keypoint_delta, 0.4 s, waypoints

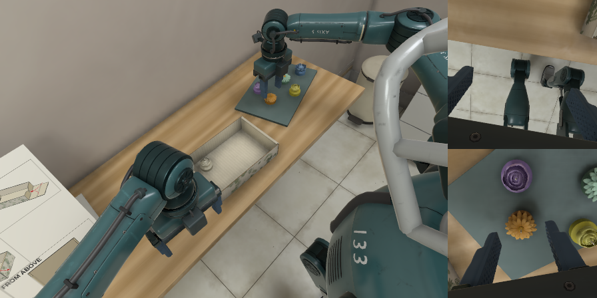R 93 598 662, 0 100 0, 75 0 66, 53. L -106 506 191, -1 100 0, 75 1 66, 110. Base. Camera 1477, -7 80 59, 100 9 0

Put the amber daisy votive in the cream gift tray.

R500536500504500504496500496 L500500499500499501500500500 B501500500
